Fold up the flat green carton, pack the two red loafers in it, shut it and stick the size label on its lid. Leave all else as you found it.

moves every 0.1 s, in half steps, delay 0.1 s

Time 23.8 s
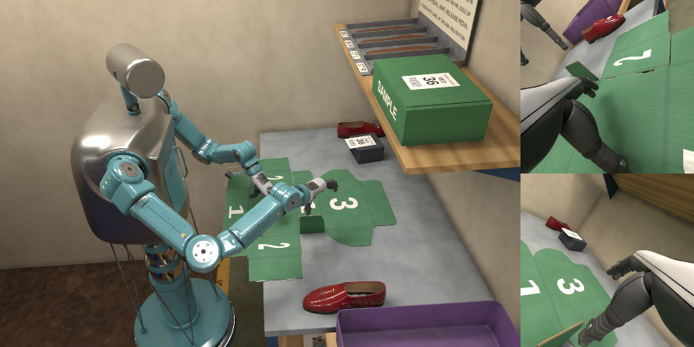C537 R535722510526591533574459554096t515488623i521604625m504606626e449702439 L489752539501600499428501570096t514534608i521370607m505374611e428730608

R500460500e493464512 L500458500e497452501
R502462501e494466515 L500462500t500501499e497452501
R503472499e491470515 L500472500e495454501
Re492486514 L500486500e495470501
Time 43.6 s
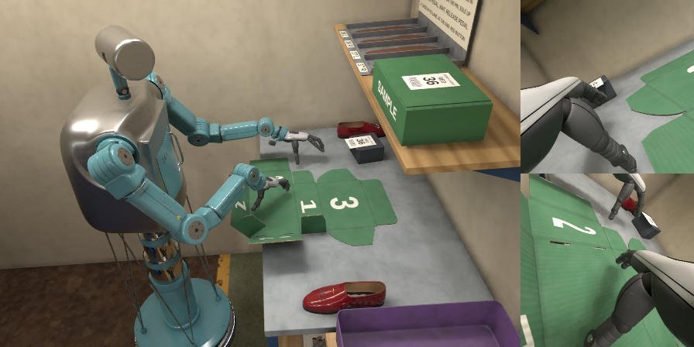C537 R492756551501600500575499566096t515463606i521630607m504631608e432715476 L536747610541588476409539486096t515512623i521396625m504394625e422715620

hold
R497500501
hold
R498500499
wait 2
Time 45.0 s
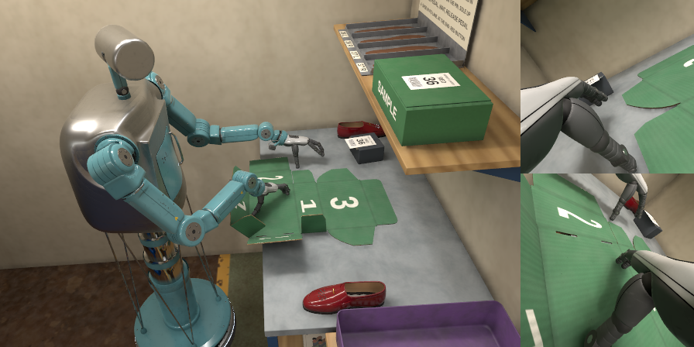C537 R492762551506600500575495566096t515463605i521630607m504631608e429717476 L536752609541588476409539487096t515512623i521396625m504394625e422715619

R498508496501500482500t501502502
R497508498502500480500
R497508498502500480500
R498508496503500483500t501502503m500498501 L501500498
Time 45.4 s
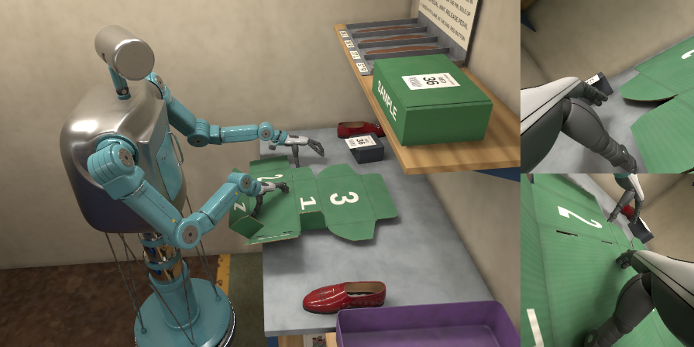C537 R492761551516599500574488567096t515463605i521630607m504631608e426718475 L536752609541588476409539487096t515512623i521396625m504394625e422715619

R499510497503500488500 L502502492
Rt501503503 L503502483
L502500478
R502512497503500499500t502503503 L502500478
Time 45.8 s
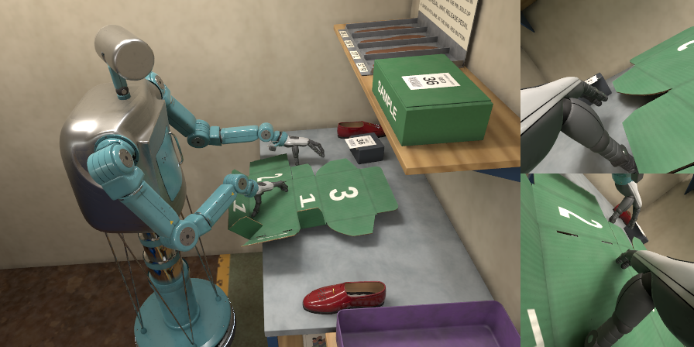C537 R492761551522598500573484567096t514463605i521630607m504631608e424719475 L536752607541588476409539487096t515512623i521396625m504394625e423716617

R502514497503500507500 L501498487
R502516497502500513500 L502494492
R502518497501500517500t502503504 L502492492t504500500
R502518497503500518500m501498501 L502492492
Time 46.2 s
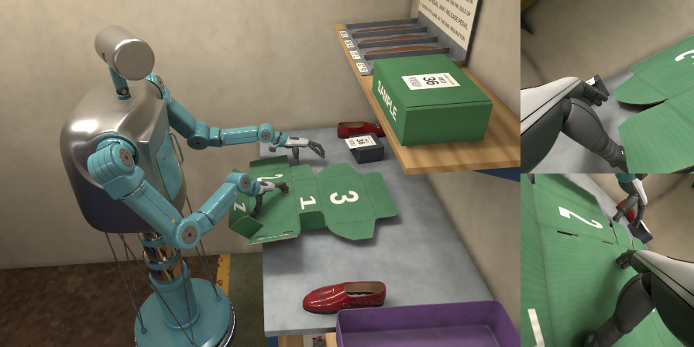C537 R492762551514599500574490567096t514463605i521630607m504631608e426719475 L536751605541588476409539487096t512512623i521396625m504394625e422716616

R502518497503500518500 L500492493t505501500
R502518497501500517500 L501490491t505502500
R499518497503500511500t502504503m501497501 L500478484
R499518497 L502464473500502500500t504502500
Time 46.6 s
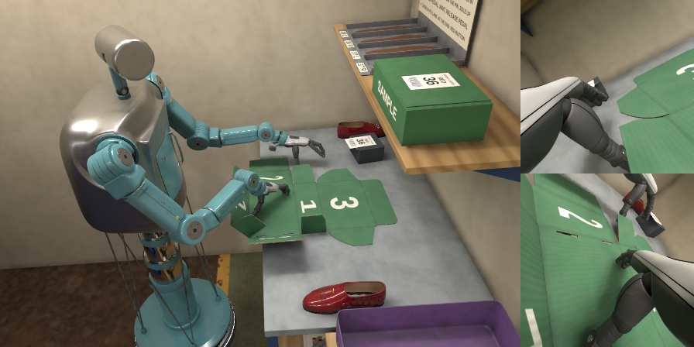C537 R492762551501600500574499567096t516463606i521630607m504631607e430716477 L536749603541588476409539487096t514511623i521396625m504394625e422717615

L503460460502508501500
R498518496 L505462449504516500500
Rt501504504 L504468442505522499500
Rm500497503 L504476439507524497500
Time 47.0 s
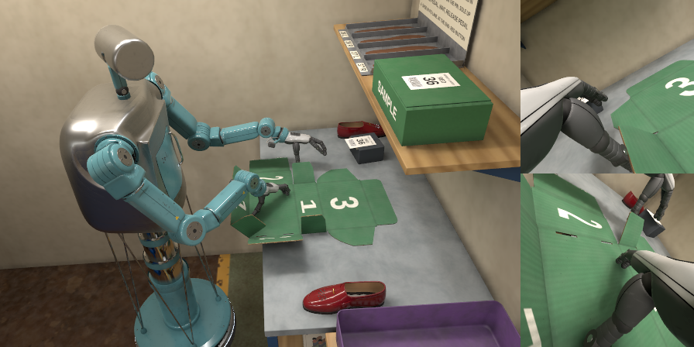C537 R492763551501600501574498567096t516463605i521630607m505631607e430716477 L537740594539588475408540495096t517512623i521396625m504394625e424716613

R497520498 L504480435507526497500
Rt500504504 L505486433505528499500t501501499
L502498434505528499500
R498522496 L502508434505528499500
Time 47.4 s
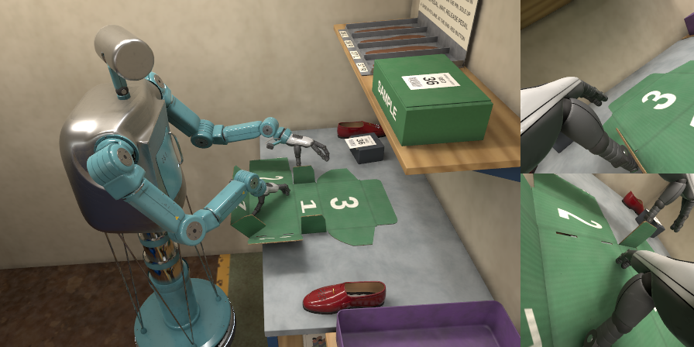C537 R492763551501600501574498567096t516463606i521630607m504631607e430716477 L537737580536589471410541515096t517513623i521396625m504394625e428714614

Rm500496503 L501518436508528498500t503501500
Rt500505504 L500526437508528498500
R498524496m500496504 L500534444505528499500
L498540452505528499500t502499500
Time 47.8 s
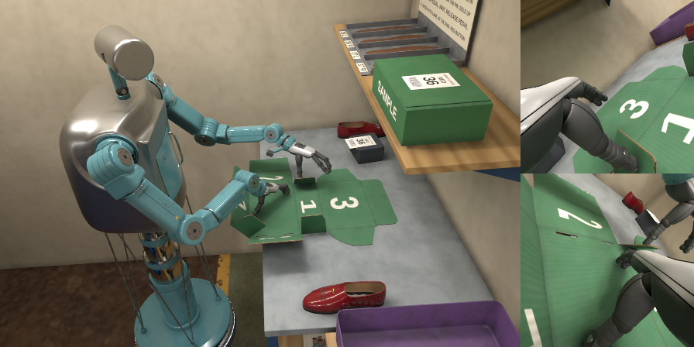C537 R492763551501600501574498567096t515463605i521630607m504631607e430716477 L536741567531590470416541535096t518513623i521396625m504394625e433711612

L497544461505526499500t501499500
L500542469505522499500t500498500
Rm501496503 L501526482
Lt499498500
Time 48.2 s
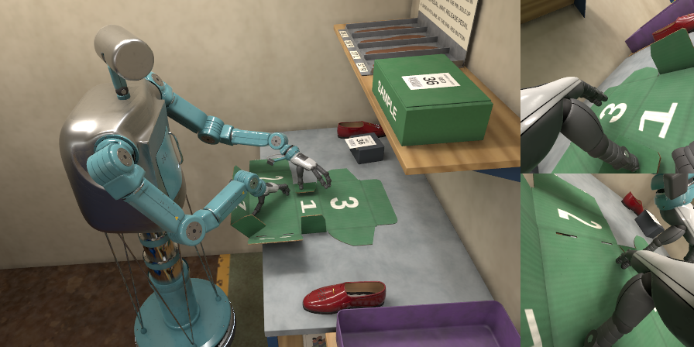C537 R492762551502600502574497567096t515463605i521630607m504630608e430716477 L535749559527591469424540551096t518512622i521396625m504394625e438708609

R498526496 Lt499497500
Lt500496501
Lt500496501
hold
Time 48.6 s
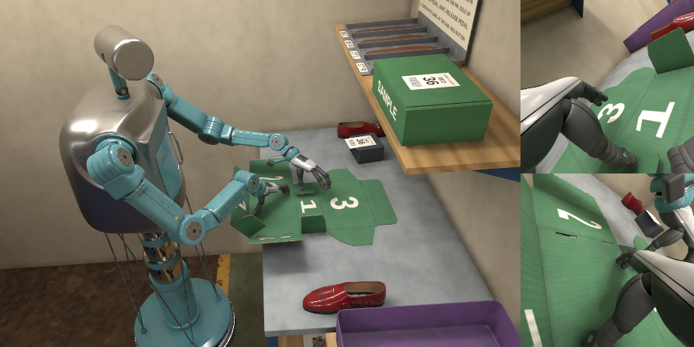C537 R492762551502600502574497567096t515463605i521630607m504630608e430716477 L535749559527591468424540551096t518509623i521396625m504394625e438708609

L503504502t498498500
L505506503
hold
hold
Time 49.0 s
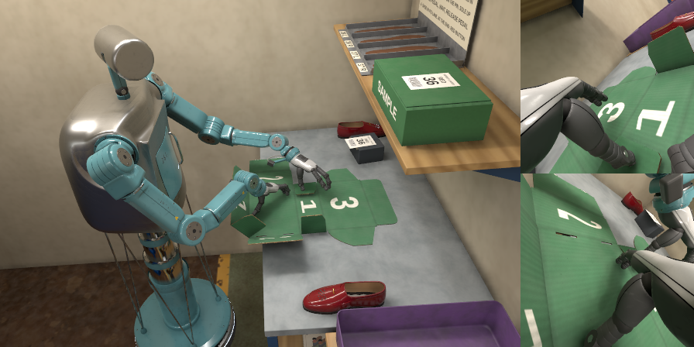C537 R492762551502600502574497567096t515463605i521630607m504630608e430716477 L536750559527591469424540551096t517507623i521396625m504394625e438708609

hold
Rm501497504 L503502499500502500500
hold
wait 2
R498526496 L499482509509508496500t499502501i500505501m500505500
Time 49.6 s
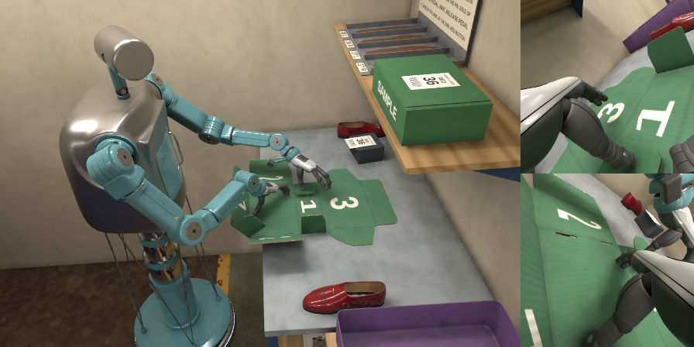C537 R492762551502600502574497567096t515463605i521630607m504630609e430716477 L536749559527591468424540552096t516507623i521396625m504394625e438708609

Rm500497502 L494462518518518492500t499498502i500511501m500511500
L493462524523524488500t499496501i500510500m500512500
L493478524523524488500t500494500i500507499m500512500
L494490522522524490500t500492500i500507499m500512500
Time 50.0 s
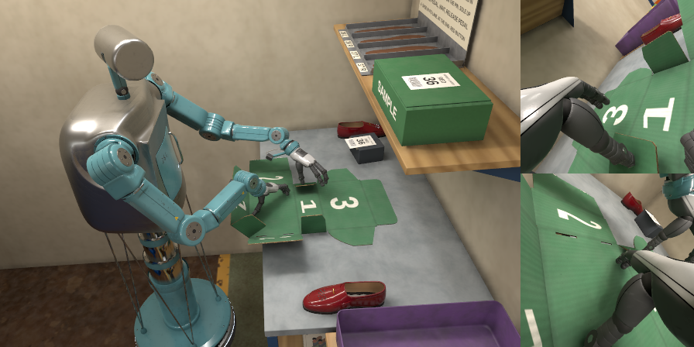C537 R492762551502600502574497567096t515463605i521630607m504630608e430716477 L534743563529593477434537565083t515505625i521408626m504405625e439705616

L494494522522524490500t500489500i500511500m500512500
L493496524523524488500t500488500i500511500m500512500
L493500524523524488500t500489500i500511500m500510500
L496506526524522491500t500489500i500505500m500505500
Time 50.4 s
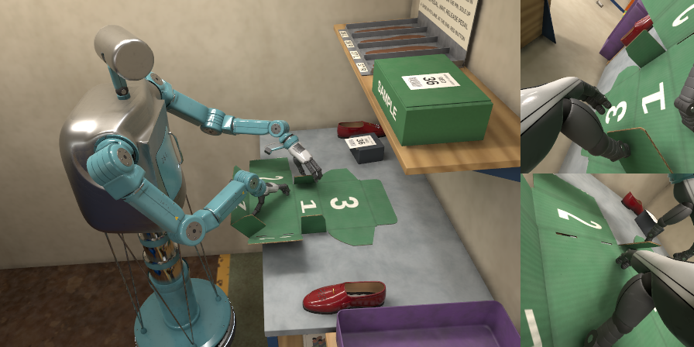C537 R492762551502600502574497567096t515463605i521630607m504630608e430716477 L533741567533593486448531579061t515494625i521418626m504418625e440703619

Rt501506505m501497503 L499508525524522491500t500501500i500501500m500501500
L497512528524522491500t500493499i500506499m500504499
L497514528522524490500t500499500i500502500m500501500
L497514528523524488500t500495500m500501500
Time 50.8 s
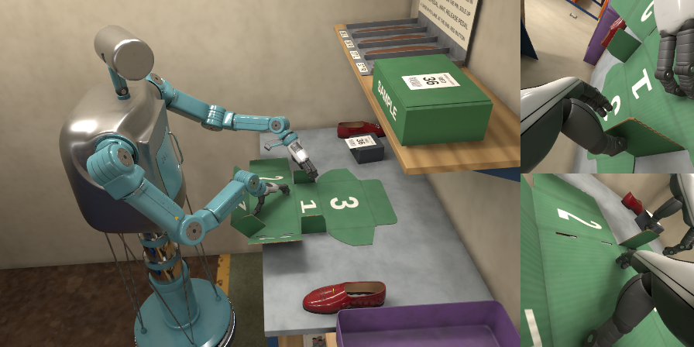C537 R492762551502600502574497567096t515463605i521630607m504630608e430716477 L532743573539592496463519591049t515488624i521424625m504424625e440701623

L497512528523524488500t500495500i500503500m500501500
L497514528522522490500t501485498i500510498m500505499
L498514527522520490500t500499500i500501500m499500500
L499510518515514495500t500502500i500496500m500498500
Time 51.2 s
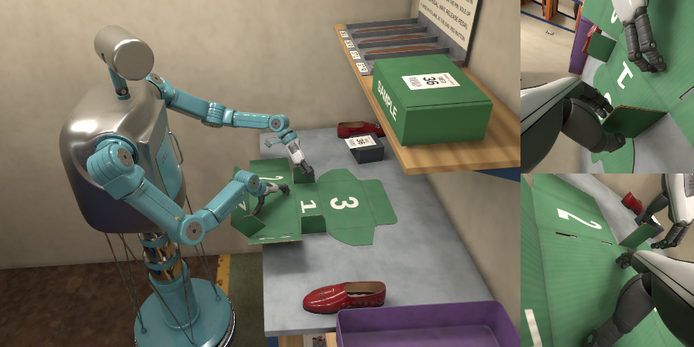C537 R492762551502600502574497567096t515463605i521630607m504630608e430716477 L531745579547588504481505598036t515479624i521429625m504427625e440699626

hold
hold
hold
hold
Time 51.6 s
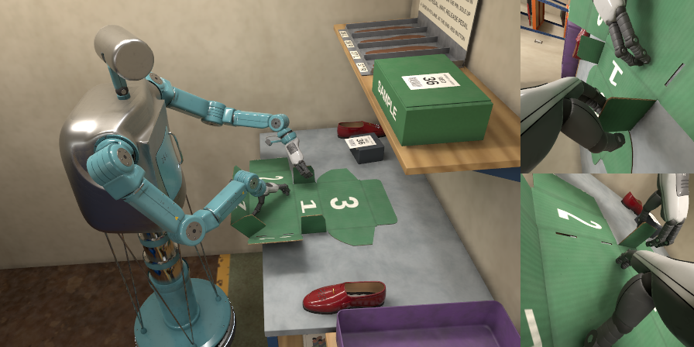C537 R492762551502600502574497567096t515463605i521630607m504630608e430716477 L530746581549587507487499599041t515481624i521426625m504425625e440699627

Rt500506505 Lt501485501i501508501m499508502
Lt502482499i501515497m500515495
Lt502480498i500516496m500516494
Lt503479495i499516494m501515493
Li499513496m501512495
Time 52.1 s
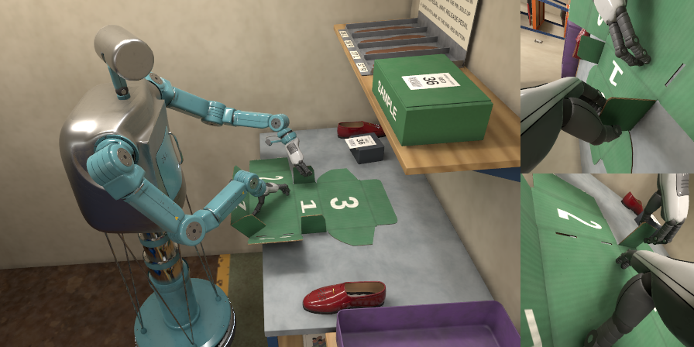C537 R492762551502600502574497567096t515463605i521630607m504630608e430716477 L530746581549587507487499599007t517462623i522441622m504440620e440699627

Rm500497502 Lt502488497i499511497m500511496
Lt502481493i499511496m500511495
Lt502476490i499512495
Rm501497503 Lt502475489
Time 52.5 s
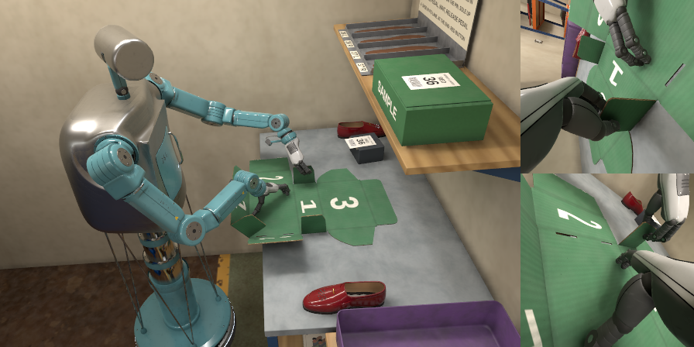C537 R492763551502600502574497567096t515463605i521630607m504630608e430716477 L530746581549587507487499599000t518460624i521447621m504446620e440699627

hold
Lm501510495
hold
Rt501506505
L497498501499500497500
L486488501
L469480500501500494500
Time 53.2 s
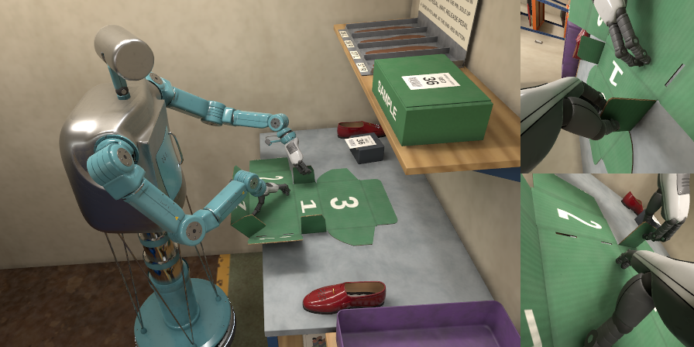C537 R492763551502600502574497567096t515463605i521630607m504630608e430716477 L530745581550586507487499599000t517459624i522447622m504446620e440699627

Rt501507506 L453476497501500487500
L439480496500500484500
L432486497500500484500
L429496498502500485500
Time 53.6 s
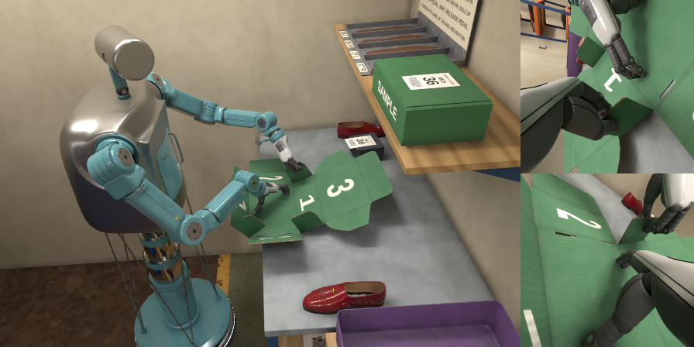C537 R492763551502600502574497567096t515463605i521630607m505630608e430716477 L518740581559580508487499599000t515460624i522448621m504447619e428702637

Rm499497503 L430506496502500485500
L435518496500500488500
Rt500507506 L441528497501500491500
L449536500501500494500
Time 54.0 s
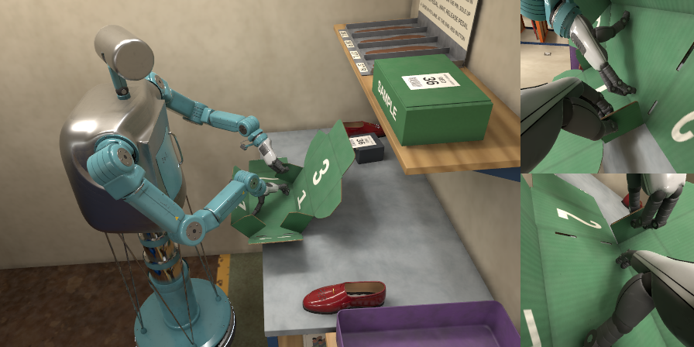C537 R492763551502600502574497567096t515463605i521630607m505630608e430716477 L506742580567573509487500599000t514460624i522448621m504447619e416705642

L452540499501500494500
Rm499497504 L463536499
L481522500500500500500
L506500501
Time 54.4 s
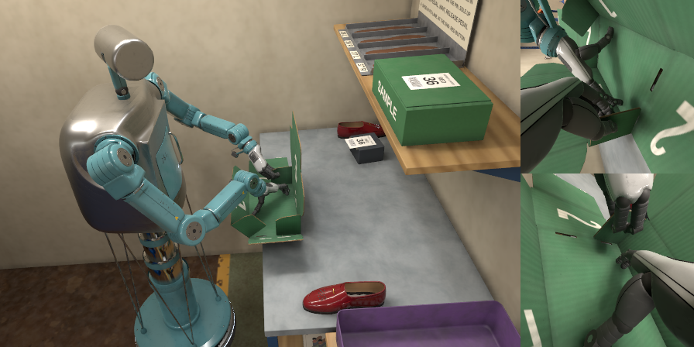C537 R492762551502600502574497567096t515463605i521630607m504630608e430716477 L499747580570570510487499599000t513460624i522448622m504447619e409706643

Rm499497503 L533480503499500506500
L556468503499500509500e553490490
L571466505500500512500
Rm499497502 L579476505498500515500
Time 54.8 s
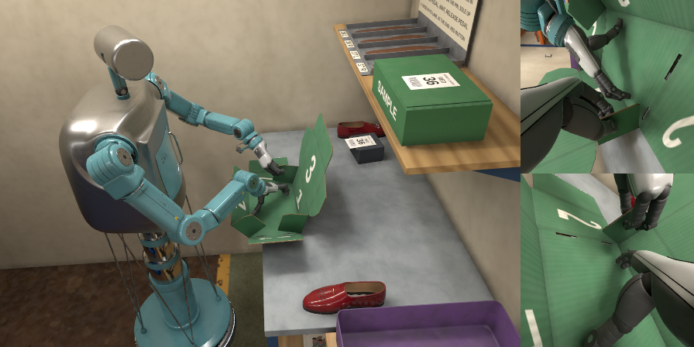C537 R492762552502600502574497567096t515463605i521630607m504631609e430716477 L508741580567574509487499599000t514460624i522448621m505447620e418704642

L581488504498500520500
L562496502497500517500
R499526495498502503500 L532500501498500511500
hold
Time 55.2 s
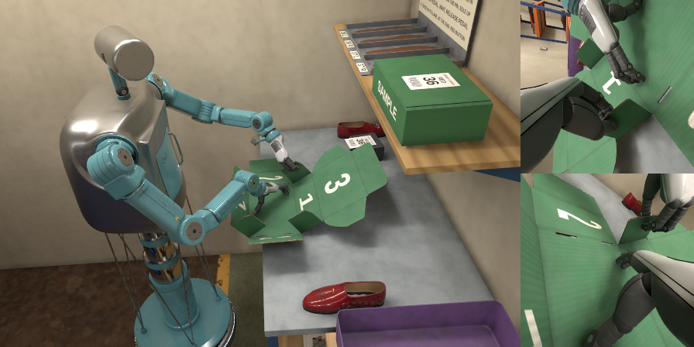C537 R492762552502600502574497567096t515463605i521630607m504630608e430716477 L519740581558581508487499599000t516460624i522449621m505447620e429701637

hold
hold
Lt502487496i499505498m500505498
Rt501507506 Lt499500500i500501500m500501500
Lt500501500i500499500m500499500
